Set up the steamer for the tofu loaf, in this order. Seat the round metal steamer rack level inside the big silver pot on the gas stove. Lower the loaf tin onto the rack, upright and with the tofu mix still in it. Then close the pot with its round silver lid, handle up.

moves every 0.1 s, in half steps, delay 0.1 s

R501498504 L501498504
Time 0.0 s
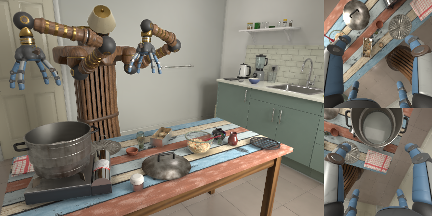C516 R343544509506600494400506497195t500390679i609500679m500609679r391500679e413499580 L468539606496599485414489450195t500610679i610500679m500390679r390500679e519498704

R507502511t500506500i494500500m500494500r506500500 L509498511500498500500
R518508523500498500500t500512500i489500500m500489500r511500500 L523498520500494500500
R534514541499496502500t500511500i489500500m500489500r511500500 L543500536500490500500
R551522555501496503500t500509500i489500500m500489500r511500500 L560500552500484500500
R561528568503496503500t500506500i489500500m500489500r511500500 L574498563500480500500
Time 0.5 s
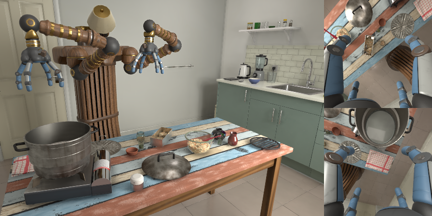C516 R350548516506600494400506495174t500403679i597500679m500597679r403500679e421501587 L477539612498599485418489443195t500610679i610500679m500390679r390500679e523499713

R565534571503494503500t500505500i489500500m500489500r511500500e565536563 L581498566500480500500
R563540570503494503500t500505500i489500500m500489500r511500500e566542567 L581498566500478500500
R561546568504494501500t500507500i489500500m500489500r511500500e561540569 L581500566500478500500
R561548568504494501500t500508500i496500500m500496500r504500500e558542573 L581498566500478500500
R560552567504494501500t500508500i496500500m500496500r504500500e551534579 L579498565500478500500
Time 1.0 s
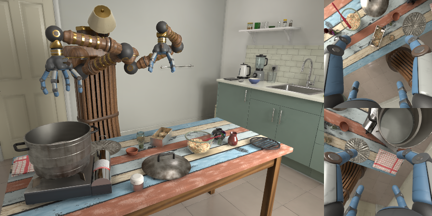C516 R365558533504600496401503491150t500412679i582500679m500582679r418500679e435508602 L497539628500599484430488429195t500610679i610500679m500390679r390500679e527500732

R556558564t500508500i497500500m500497500r503500500e541508590 L580500563501480498500
R553564560501496503500t500501500i493500500m500493500r507500500e535514588 L582500564503480499500
R550568557503494503500t500511500i476500498m500476498r524500498 L579498565503478499500
R548572552t500502500i499500500m500499500r501500500 L580498563501478498500
R543578547502496501500t500509499i493500499m500493499r507500499 L580498563501478498500
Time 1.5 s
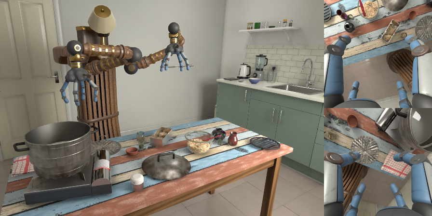C516 R381576550502600498401501486124t500423679i567500679m500567679r433500679e447515626 L520539646503599484446488417195t500610679i610500679m500390679r390500679e528503753

R539582545502496501500t500498499i512500500m500512500r488500500 L578498563500478500500
R536584542502496501500 L575498559500480500500
R532588536t500496500e518564553 L570498556501480498500
R529592533502498501500 L555498544503484499500
R524594529 L538498532503490499500
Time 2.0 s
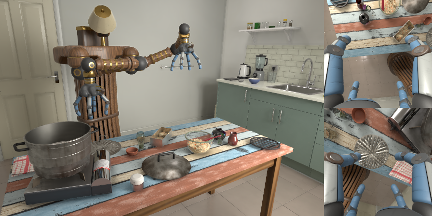C516 R392599561500600499401500483134t500423679i577500679m500577679r423500679e453530643 L542539662506599485463488408195t500610679i610500679m500390679r390500679e527506769

R521596524500498500500 L519498517501494498500
R518598523 L504498506
R513592517501498498500
R508584513
R506570508
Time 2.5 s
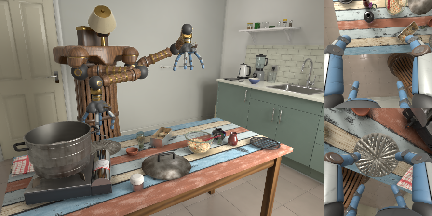C516 R398625567500600500402500482135t500422679i577500679m500577679r423500679e455546652 L546539666506599485467488406195t500610679i610500679m500390679r390500679e526507772

R504552508e499540515
R501530504
R497512501
hold
R498498499
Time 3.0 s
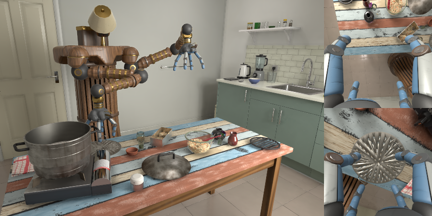C516 R399636568500600500402500482135t500422679i577500679m500577679r423500679e455554654 L546539666507599486467489406195t500610679i610500679m500390679r390500679e526506772

hold
L497498501
hold
R496498501 L495496502
hold
L494496500
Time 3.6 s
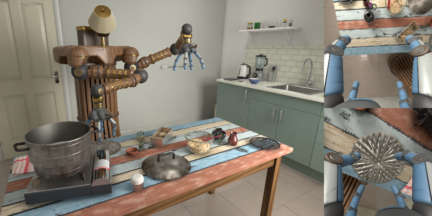C516 R398635568500600500402500482135t500422679i577500679m500577679r423500679e455553654 L546539666507599485467488406195t500610679i610500679m500390679r390500679e526506772

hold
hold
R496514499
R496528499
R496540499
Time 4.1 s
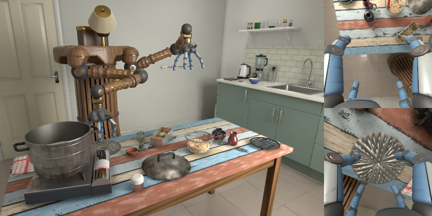C516 R398637568500600500402500482135t500422679i577500679m500577679r423500679e455554654 L546539666507599485467488406195t500610679i610500679m500390679r390500679e526506772

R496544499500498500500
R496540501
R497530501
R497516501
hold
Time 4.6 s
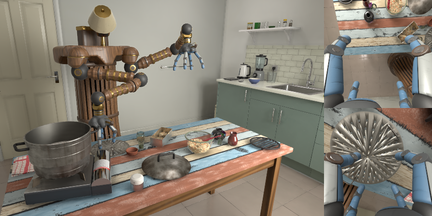C516 R398647568500600500402500481135t500422679i577500679m500577679r423500679e454560653 L546539666507599485467489406195t500610679i610500679m500390679r390500679e526506772

hold
R498498499
R498496499
R498484499
R500472500
R514466503
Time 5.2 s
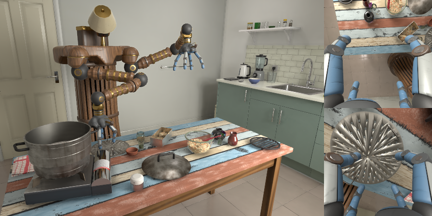C516 R398646568500600500402500481135t500422679i577500679m500577679r423500679e454560654 L546539666507599486467489406195t500610679i610500679m500390679r390500679e526506772

R530468504
R549480506500502500500
R556496509
R544516507
R522530503
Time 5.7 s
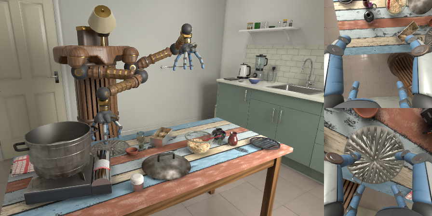C516 R408640569500600500402500482135t500422679i577500679m500577679r423500679e455554661 L546539666507599486467489406195t500610679i610500679m500390679r390500679e526506772

R506534500
R498528499
R496514499
hold
hold
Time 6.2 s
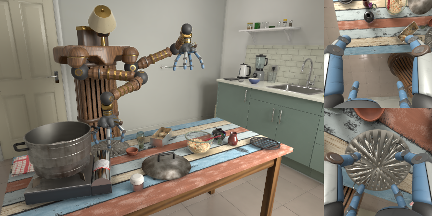C516 R411647570500600500402500482135t500422679i577500679m500577679r423500679e454558662 L546539666507599486467489406195t500610679i610500679m500390679r390500679e526506772

R497504501t500498500i502500500m500502500r498500500
R497510501t500492500i508500500m500508500r492500500
R498508499t500487500i513500500m500513500r487500500
Rt500483500i517500500m500517500r483500500
Rt500484500i518500500m500518500r482500500
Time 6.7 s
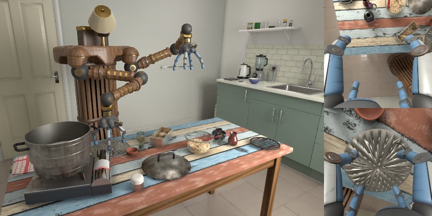C516 R412649570500600500402500482155t500412679i587500679m500587679r413500679e454559662 L546539666507599486467489406195t500610679i610500679m500390679r390500679e526506772

Ri516500500r485500500
Rt500493500i518500498r482500498
Rt500497500i520500496r480500496
Rt500499500i523500495r477500495
Ri525500493r475500493
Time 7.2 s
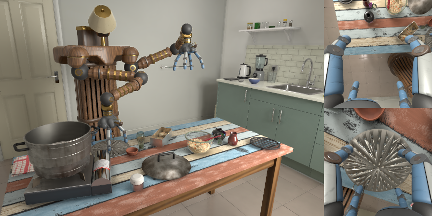C516 R412648570500600500402500482185t500397679i589500682m500602679r411500682e454559662 L546539666507599485467489406195t500610679i610500679m500390679r390500679e526506772

Ri528500492r472500492
Ri530500491r470500491
Ri532500489r468500489
Ri535500488r465500488
R497500501i537500486r463500487
R497486501i539500485r461500485
R496466499i542500484r458500484
R497438497i544500482r456500482
R496418494i546500481r454500481
R493404489i548500479r452500479
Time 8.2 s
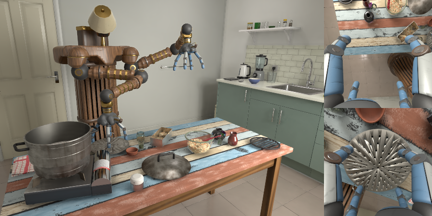C516 R411641569500600500402500482184t500398679i589500682m500602679r411500682e454554663 L546539666507599486467489406195t500610679i610500679m500390679r390500679e526506772

R493398485i550500478r450500478
R491394478i553500476r447500476
R490394473i555500475r445500475
R489396469i555500474r444500473
R486398466i556500474r443500473e495452460
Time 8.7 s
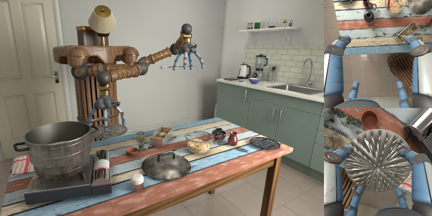C516 R410613565500600500402500482184t500398679i589500682m500602679r411500682e455538658 L546539666507599486467489406195t500610679i610500679m500390679r390500679e526506772

R485400463i556500473
R484400461i557500473
R484404454
R482408447
R476418435
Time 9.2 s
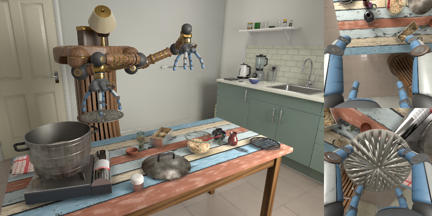C516 R407586554500600500402500482184t500398679i589500682m500602679r411500682e452522647 L546539666507599485467488406195t500610679i610500679m500390679r390500679e526506772

R472430423e480468417
R469448411
R467464404
R466480402
R465492399
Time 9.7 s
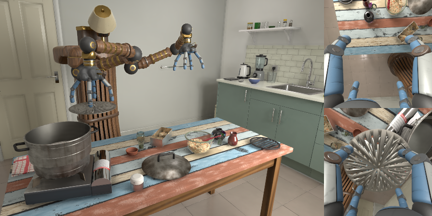C516 R399568530500600501402500482184t500398679i589500682m500602679r411500682e444512619 L546539666507599485467488406195t500610679i610500679m500390679r390500679e526506772

R465502397
R465508397e459516404
R465512397
R465512397
R465512397
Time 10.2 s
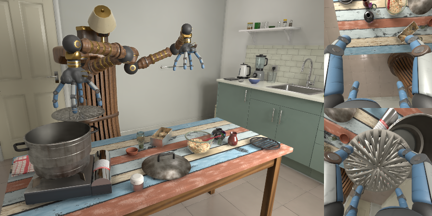C516 R390569502499600501402500482184t500398679i589500682m500602679r411500682e431513592 L546539666507599485466488406195t500610679i610500679m500390679r390500679e526506772

R465512399
R467514404
R472518416
R481524443
R489526469
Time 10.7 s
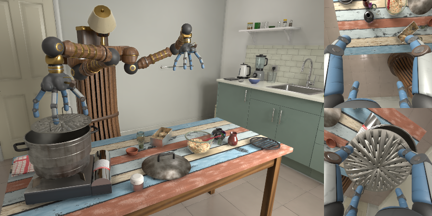C516 R382573478499600501402500482184t500398679i589500682m500602679r411500682e417516575 L545539666507599485466489406195t500610679i610500679m500390679r390500679e526506773

R498516489
hold
hold
hold
hold
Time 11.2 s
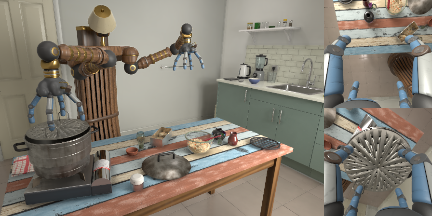C516 R381576474500600500402500482184t500398679i589500682m500602679r411500682e414518572 L545539666507599486467489406195t500610679i610500679m500390679r390500679e526506772

hold
hold
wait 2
R495510502
R494522504
R497526503
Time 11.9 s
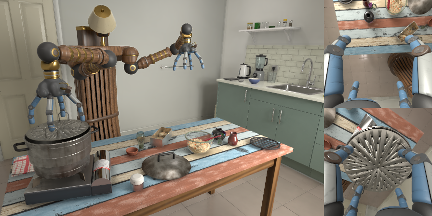C516 R381578474500600500402500482184t500398679i589500682m500602679r411500682e414518572 L545539666507599486467489406195t500610679i610500679m500390679r390500679e526506772

R497524501
R497530501
R497540501
R497552501
R497560501
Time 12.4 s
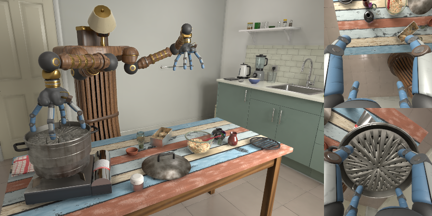C516 R381590474500600500402500482184t500398679i589500682m500602679r411500682e416524572 L545539666507599486467489406195t500610679i610500679m500390679r390500679e526506772

R497562501
R497558501
R497544501
R499530502
R497518501
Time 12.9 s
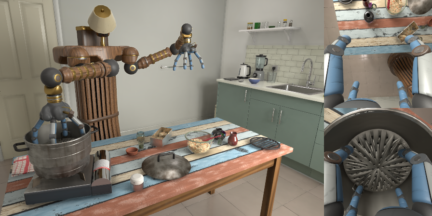C516 R381604474500600500402500482184t500398679i589500682m500602679r411500682e418531571 L545539665507599486467489406195t500610679i610500679m500390679r390500679e526506772

R497512501e499520496
R497506501
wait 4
R497502501
R497506501
R497510501
R497500501i557499473
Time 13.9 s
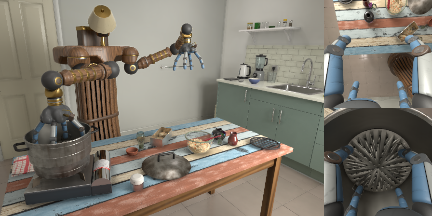C516 R381605474500600500402500482184t500398679i589500682m500602679r411500682e418533571 L546539666507599486467489406195t500610679i610500679m500390679r390500679e526506772

hold
hold
hold
Ri557500473
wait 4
Ri557501473
hold
hold
hold
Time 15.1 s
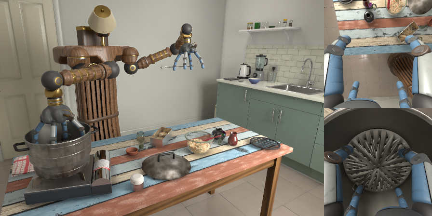C516 R381605474500600500402500482184t500398679i589500682m500602679r411500682e418533571 L545539666507599486467489406195t500610679i610500679m500390679r390500679e526506772

hold
hold
hold
hold
hold
hold
Ri557500473
hold
hold
hold
hold
hold
hold
hold
Ri557499473
hold
hold
hold
hold
hold
Ri557501473
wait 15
Rt500507500i536500486m500498500r465500486
Rt500512500i510500495m500492500r490500495
Rt500516500i500500497m500488500r500500497
Rt500512500i496500498m500488500r505500498
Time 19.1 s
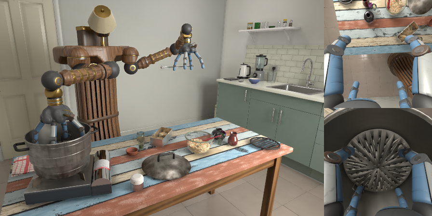C516 R381606474500600500402500482170t500407679i588500681m500597679r412500680e418533571 L546539666507599486467489406195t500610679i610500679m500390679r390500679e526506772

Rt500508500i499500499m500488500r502500499
Rt500504500i497500499m500495500r504500500
Rt500498500i496500500m500495500r503500500
R500498500t500499500i496500500m500497500
Rt500501500
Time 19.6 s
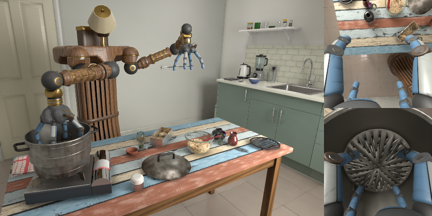C516 R381606474500600500402500482149t500417679i585500679m500585679r416500679e418533571 L545539666507599486467489406195t500610679i610500679m500390679r390500679e526506772

Rt500502500i495500500m500495500r505500500
Rt500510500i484500500m500484500r516500500
Rt500501500i498500500m500498500r502500500
R497496501i504500500m500504500r496500500
R497482501r491500500
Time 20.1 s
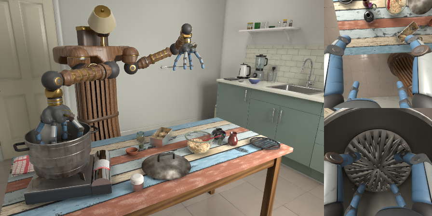C516 R381605474500600500402500482132t500422679i573500679m500573679r427500679e418533571 L545539666507599486467489406195t500610679i610500679m500390679r390500679e526506772

R497464501
R497440501
R497422503
R499406504
R502398507499500497500
